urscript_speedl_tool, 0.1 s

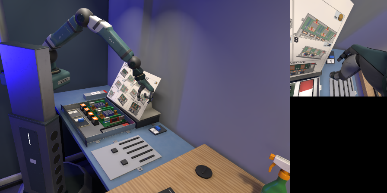R 38 501 1084, -18 98 -5, 98 18 -8, 29, tips 15 16 125, 15 77 125, 6 43 75. Base. Camera 1548, 4 40 92, 100 -9 0

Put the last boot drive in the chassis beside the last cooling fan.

speedl(in_tool([-0.004, 0.097, -0.014, -0.43, 0.64, 0.82]), a=5)
rq_move(179)
set_thumb([0.000, 0.000, 0.000])
set_index([0.000, 0.000, 0.000])
set_middle([0.000, 0.000, 0.000])
set_base([0.000, 0.000, 0.00])
